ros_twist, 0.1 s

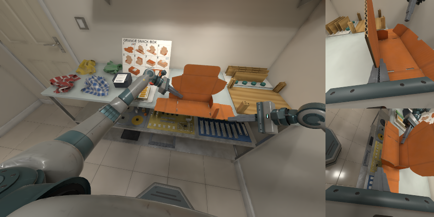R 530 -283 932, 37 58 -72, 88 2 47, 0. L 722 -12 889, 1 -85 -53, -100 -2 1, 2. Base. Head 10 48. Camera 132 12 1397, 66 12 -74, 18 -98 0

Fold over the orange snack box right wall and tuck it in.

right_twist: {linear: {x: 0.050, y: -0.096, z: -0.139}, angular: {x: 0.37, y: -0.29, z: 0.22}}
right_gripper: {position: 0.000}
left_twist: {linear: {x: 0.000, y: 0.000, z: 0.000}, angular: {x: 0.00, y: 0.00, z: 0.00}}
left_gripper: {position: 0.000}
cmd_vel: {linear: {x: 0.000, y: 0.000}, angular: {z: 0.00}}
head: {pan: 0.00, tilt: 0.00}
